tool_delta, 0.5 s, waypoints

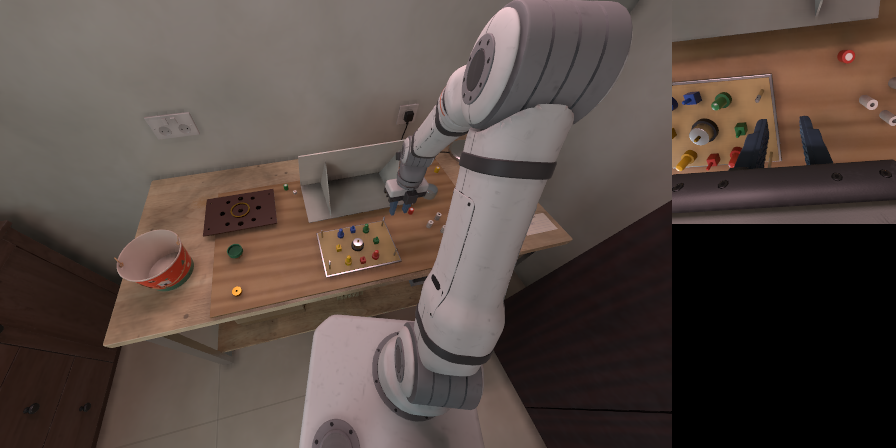R 199 601 492, -1 100 0, 97 1 23, 33. Base. Head 5 54. Camera 1543, 0 81 59, 100 0 0

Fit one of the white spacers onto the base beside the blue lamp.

R487618531499500500500 B500500500 E500500
